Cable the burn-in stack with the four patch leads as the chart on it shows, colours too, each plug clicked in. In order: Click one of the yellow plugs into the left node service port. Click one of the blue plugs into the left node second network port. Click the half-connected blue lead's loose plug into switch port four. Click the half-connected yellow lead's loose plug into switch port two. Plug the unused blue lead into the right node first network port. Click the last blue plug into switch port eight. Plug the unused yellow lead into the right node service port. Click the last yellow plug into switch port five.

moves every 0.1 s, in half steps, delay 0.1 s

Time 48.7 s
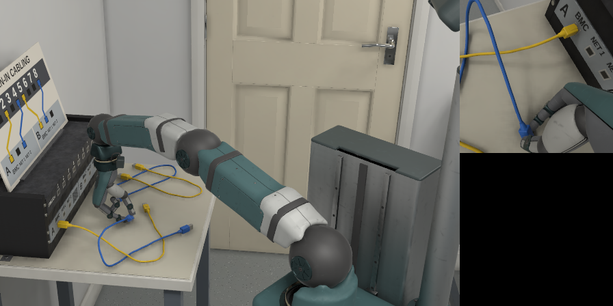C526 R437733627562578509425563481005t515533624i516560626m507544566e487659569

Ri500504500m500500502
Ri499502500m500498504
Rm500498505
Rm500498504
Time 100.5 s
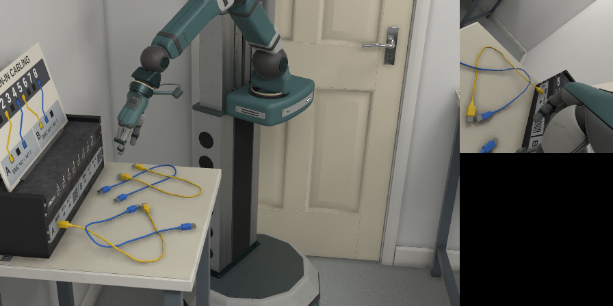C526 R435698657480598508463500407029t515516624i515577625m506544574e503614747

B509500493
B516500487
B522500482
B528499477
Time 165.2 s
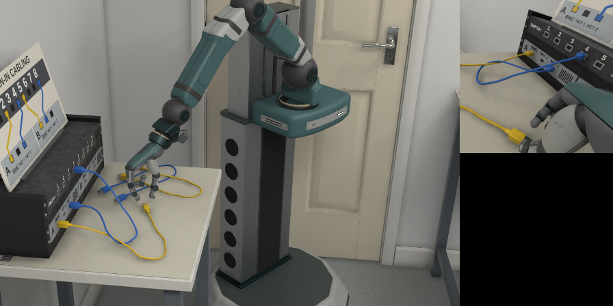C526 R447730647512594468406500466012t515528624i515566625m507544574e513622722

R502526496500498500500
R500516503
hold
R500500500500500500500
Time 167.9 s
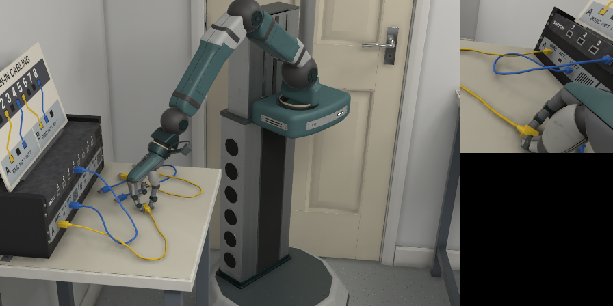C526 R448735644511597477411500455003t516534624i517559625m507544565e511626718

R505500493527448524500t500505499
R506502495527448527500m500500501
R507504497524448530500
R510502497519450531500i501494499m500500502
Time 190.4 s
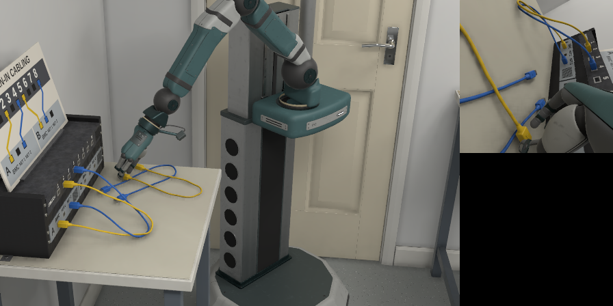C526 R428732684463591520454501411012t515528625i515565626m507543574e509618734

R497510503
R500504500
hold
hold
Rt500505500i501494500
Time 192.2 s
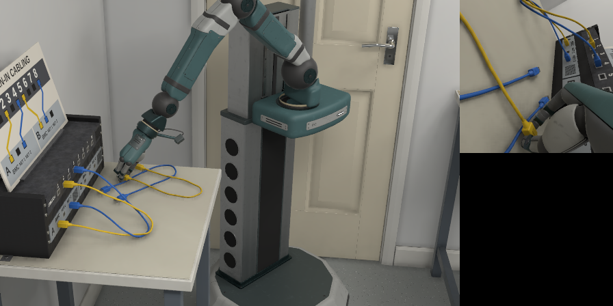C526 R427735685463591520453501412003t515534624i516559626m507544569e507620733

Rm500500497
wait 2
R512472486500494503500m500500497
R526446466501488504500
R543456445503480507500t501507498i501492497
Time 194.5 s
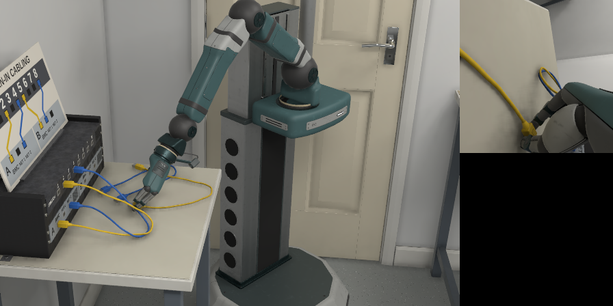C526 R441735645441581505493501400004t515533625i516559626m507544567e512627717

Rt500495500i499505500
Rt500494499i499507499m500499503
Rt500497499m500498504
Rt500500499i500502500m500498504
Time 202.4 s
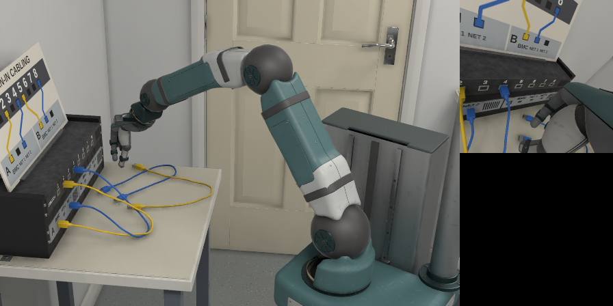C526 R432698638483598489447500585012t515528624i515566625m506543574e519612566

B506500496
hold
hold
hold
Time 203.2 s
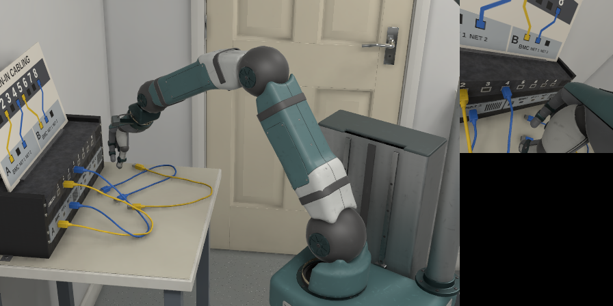C526 R431698636483598489448500585012t515528624i515566625m506543574e518612564

hold
R488522536502500499500
R475546574502502496500
R469558592502502496500
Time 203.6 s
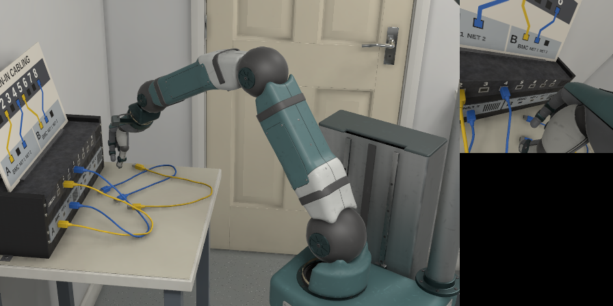C526 R431698637483598490448500585012t515528624i515566625m506543574e516614566

R469556589503500497500
R472554587503500497500
R474556583503500497500
R478560572503500497500
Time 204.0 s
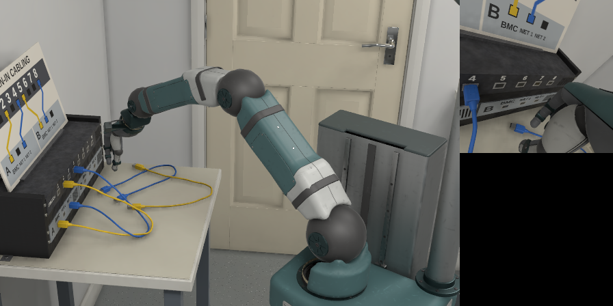C526 R424712659486599491448501586012t515528624i515566625m506543574e506632580

R485562551
R491560528
R498552510
R501530502
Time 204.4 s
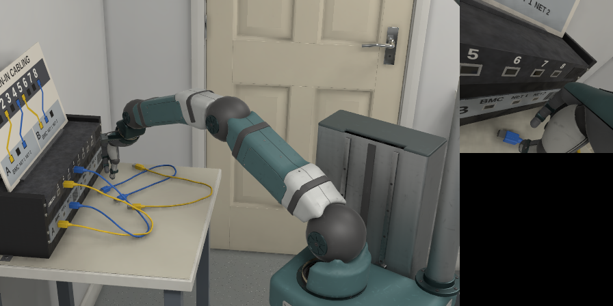C526 R420725670488599492448501586012t515528624i515566625m506543574e501649588

hold
hold
hold
hold
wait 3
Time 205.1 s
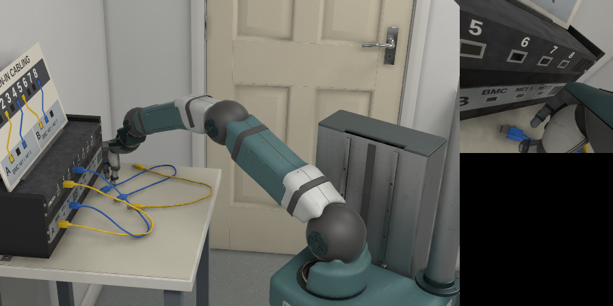C526 R420729670488599492448500586012t515528624i515566625m506543574e501650589

hold
R489514496500498500500
R481528492500496500500
R482530491
R491522495
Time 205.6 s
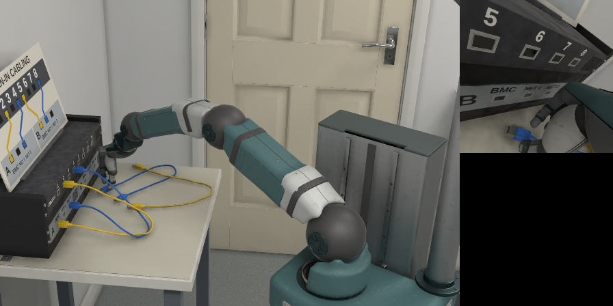C526 R418732669488599492447500585012t515528624i515566625m506543574e499653589

R497512497
R499504498
hold
hold
Rt500505500i500495500
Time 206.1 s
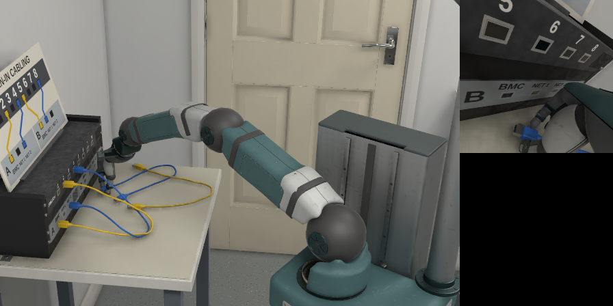C526 R416735669488599492447500585012t515528624i515566625m506543574e499655589

hold
Ri500495500
Rt500505500i500495500
Rt500505500i500495500
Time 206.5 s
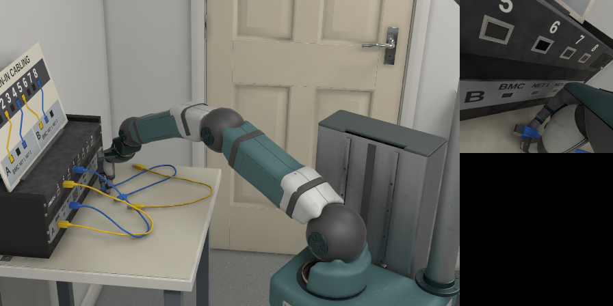C526 R417735668488599492447500585006t515531625i515561626m506543574e499655589

Rt500501500i500498500
Rt501505498i501495498m500500499
Rt501508497i502491497m500500497
Rt501511496i502490496
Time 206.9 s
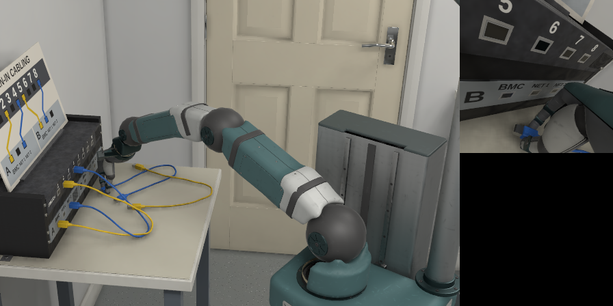C526 R416735669488599492447500585005t515532625i515560626m506543574e499655589

Rm500500497
Rt501511497i501490497m500500497
Rm500500497
Rm500500497
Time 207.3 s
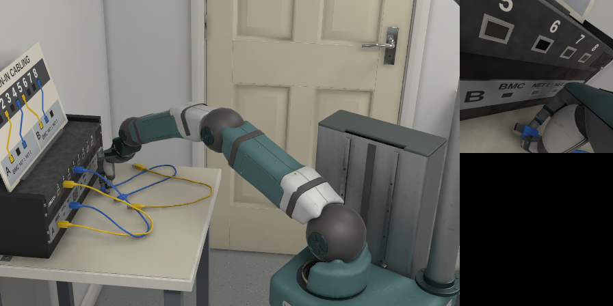C526 R416735669488599492447500585003t515533624i516559625m506543570e499655589

hold
Rm500500497
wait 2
Rm500500497
hold
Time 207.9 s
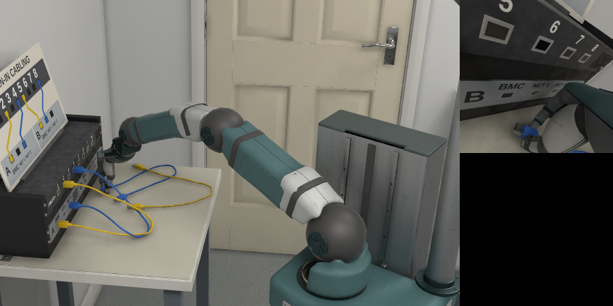C526 R416735669488599492447500585003t515533624i516559626m506544566e499655589

hold
R503500500494518512500t500509498i501491497m500501498
R507502502489536527500t500507498i501492497
R508504501486542534500
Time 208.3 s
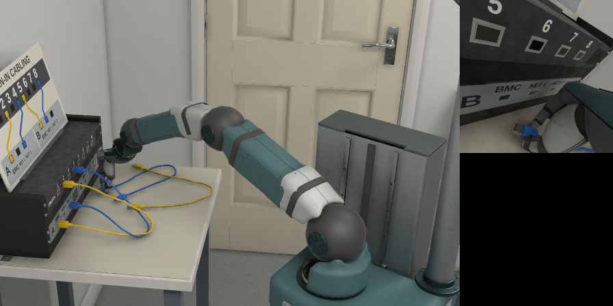C526 R417735669480598491455500589003t515533624i516559626m506544563e499654589

R507506499488542536500t501506498i501493498
R507506497489540540500i501493498m500500501
R507508497492538545500i501494498
R507510497496534547500t502505499m500500502
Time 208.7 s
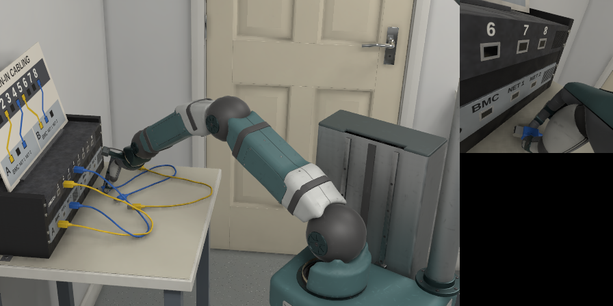C526 R417735669451587493485499599004t514534624i516560626m506545563e501648588

R507512497498530548500
R506512495500526551500t502504499
R505512496502522547500m500500501
R503510497501512530500
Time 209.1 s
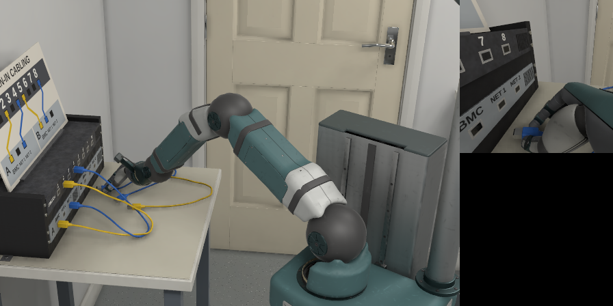C526 R418736668423563506507499600004t515534624i516560625m507545565e502646588

R502506499502504512500
hold
R500502500500500500500
Rt501506499i501491498m500499501
Rt501513496i502485495
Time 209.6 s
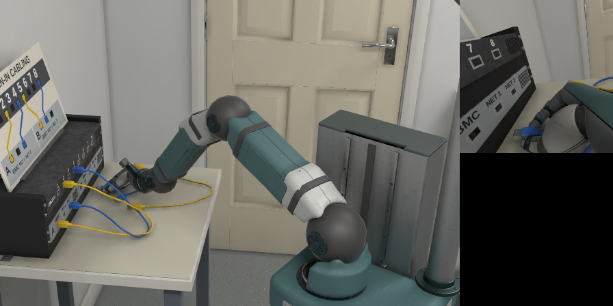C526 R418736668417556509510500599004t515533624i516560625m507545565e502648588

Rt502521493i504478491
R500498500i504478490m500501498
R500492500i503478491
R498482501t503521492
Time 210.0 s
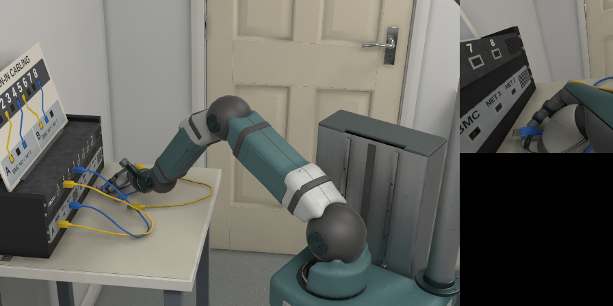C526 R418736668418556509510500599002t515534624i520558625m507544566e502647588

R500472503498500501500t505521492m500500499
R503466507492504499500t508521492m500500499
R503464513485506497500t510521492i495480490
R496468511487504497500
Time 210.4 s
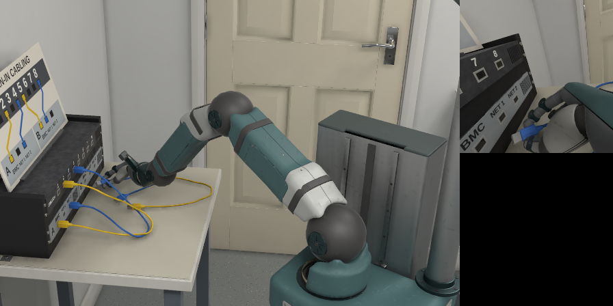C526 R418732669417556508511501599000t511535624i525556625m507545564e503644587

R489478506
R491488502t509522492i502480492
R497496503500500500500t504523491i503482492
Rt501523491i501481491
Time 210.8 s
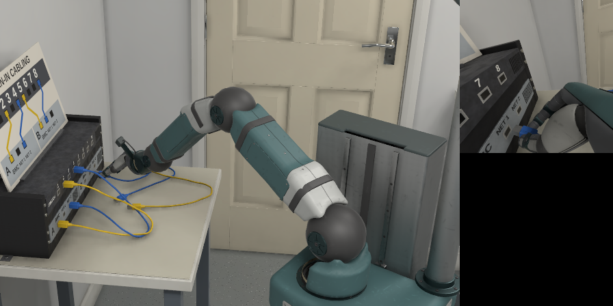C526 R417726670419558506513508599003t520533624i519557625m507545563e504642586

R500500500i495478489
Rt503522492i502480491
hold
hold
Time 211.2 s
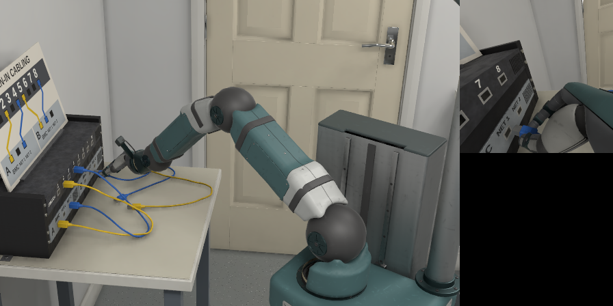C526 R416726671418558506513508599002t519534624i517558625m507545563e504642586

hold
Rt499521492
hold
hold
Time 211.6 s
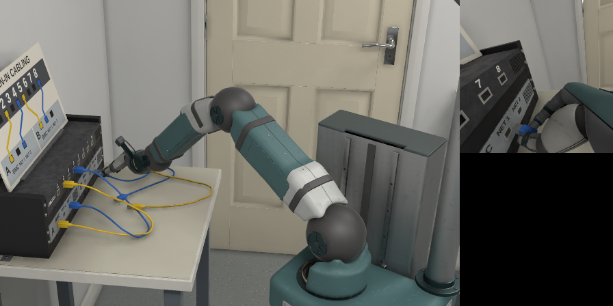C526 R416726671418558506513508599002t521534624i516558625m507545563e504642586

hold
hold
Rt498521492
hold
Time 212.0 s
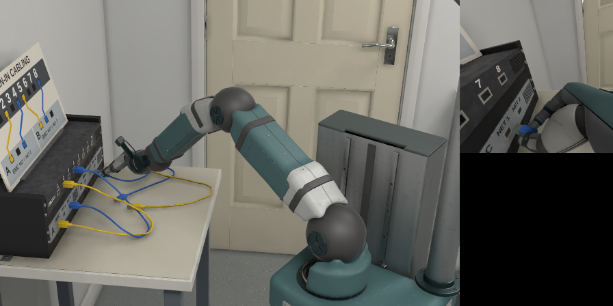C526 R416726671418558506513508599002t520534624i516558625m507545563e504642586

R507500499
R530500496500504500500
R549498494500506500500
R551500493500506500500
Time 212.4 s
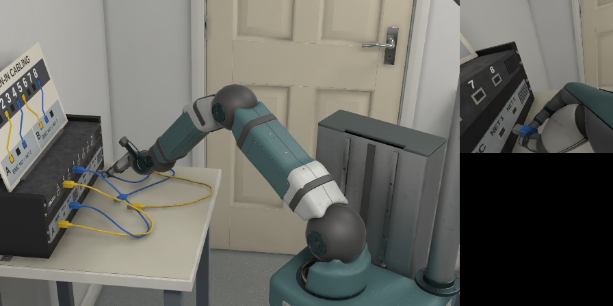C526 R421726670419558507515508599002t519534624i516558625m507545563e505640586

R539500494500504500500t498521492
hold
R506500501
hold
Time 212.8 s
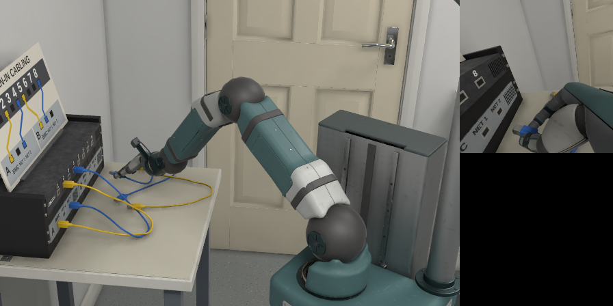C526 R427726669419557509517508598002t518534624i516558625m507545563e508636586

R500500500
B502500499
Rt498521492i504479491 B510500495
B525500489
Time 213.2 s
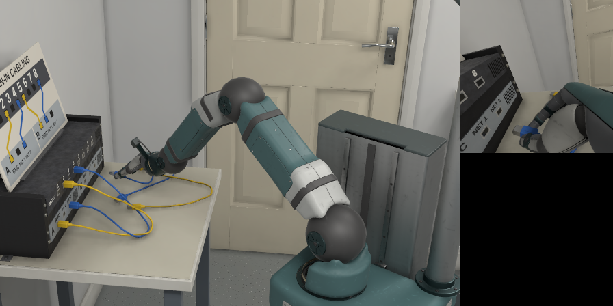C526 R427726670419557509517508598002t518534624i516558625m507545563e508636585

B539499482
B550499477
R503500500 B555499476
B556499475
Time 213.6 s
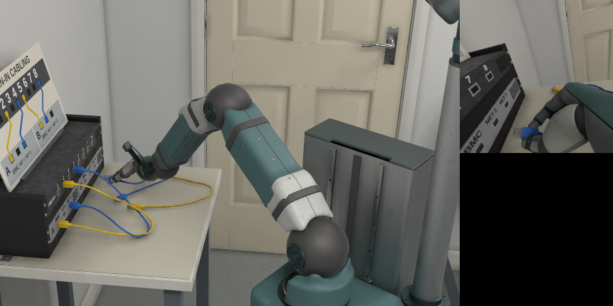C526 R424726663419557514523508597002t514534624i516558625m507545563e501636576

Rt504521492 B552499476
B544499480
B532500486
R500500500 B517500493
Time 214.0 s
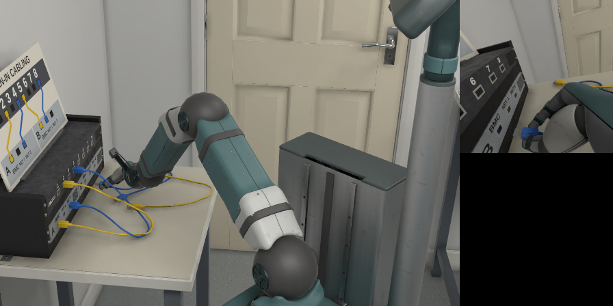C526 R419726655421558520530508595002t513534624i516558625m507545563e489636563

hold
R503500503
hold
hold
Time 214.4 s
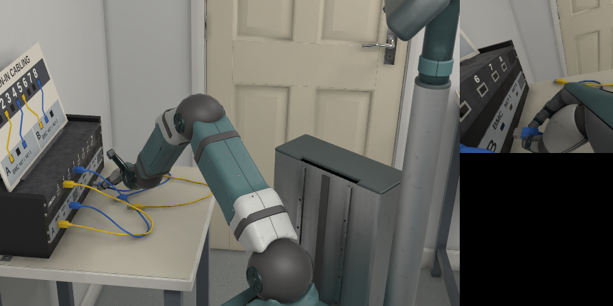C526 R418726654421557520530508595002t514534624i516558625m507545563e487636560

hold
hold
R495496529500496490500
R491492556499492480500
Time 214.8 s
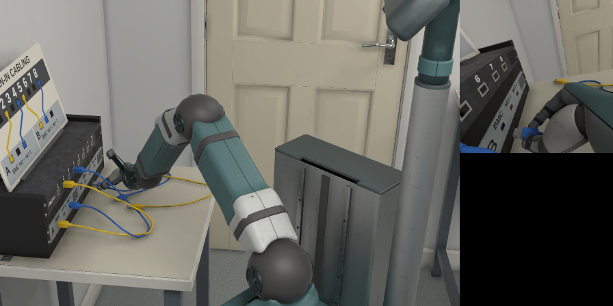C526 R418726655421558520530508595002t514534624i516558625m507545563e487636560

R491492559499492480500t505521492
R492494550501492482500
R494494541500494484500
R498496532500496490500
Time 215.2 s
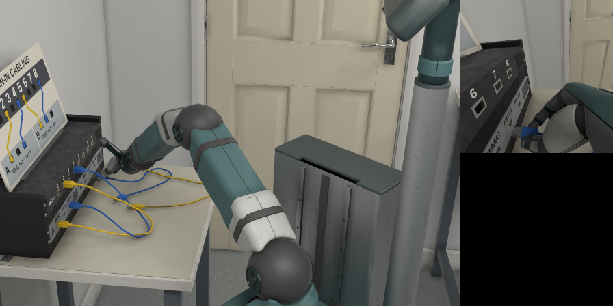C526 R416725666429569516525504597002t515534624i516558625m507545563e486643565

R501498517
R501498504
hold
hold
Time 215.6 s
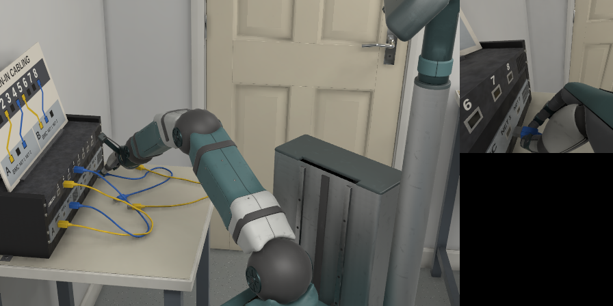C526 R416724670432572514524503597003t516534624i516558625m507545563e486646566

R500500500502498499500
R498500501505492491500
R497498500510486484500
R496498501508490488500
